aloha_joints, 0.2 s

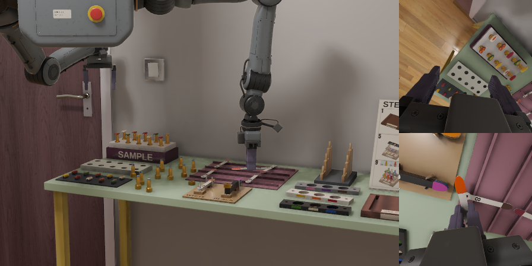R joints -31 98 -58 108 -1 -12 8, 70 -545 67, 1 0 -100, 100 -6 1, 12. L joints 34 -16 -30 76 13 -114 22, 533 -44 283, 0 0 -100, 0 -100 0, 94. Torso joints 668. Base. Camera -1977 -113 582, 97 -12 -19, -13 -99 0
[0.599, -0.276, -0.529, 1.333, 0.224, -1.990, 0.379, 1.00, -0.538, 1.710, -1.009, 1.888, -0.011, -0.202, 0.131, 0.12, 0.668, 0.000, 0.000, 0.000]

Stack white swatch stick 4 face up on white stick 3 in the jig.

[0.599, -0.276, -0.529, 1.333, 0.224, -1.990, 0.379, 1.00, -0.508, 1.685, -1.045, 1.966, -0.007, -0.294, 0.603, 0.08, 0.668, 0.000, 0.000, 0.000]
